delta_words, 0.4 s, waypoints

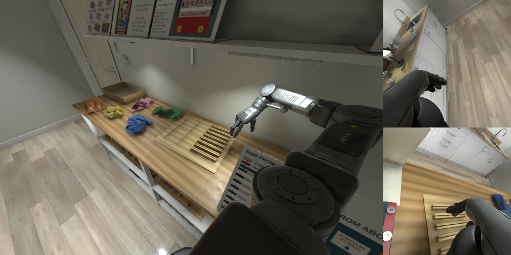R 268 438 507, 0 100 0, -95 0 -33, 96, tips 15 -12 123, 23 103 125, 6 106 126, -10 41 66, -22 39 60. L -474 274 -138, 0 100 0, 96 0 -29, 96, tips 15 12 123, 21 -106 124, 4 -106 125, -13 -107 122, -28 -104 102. Base. Head -43 39. Camera 618, 0 62 78, 100 0 0

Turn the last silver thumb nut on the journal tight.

done
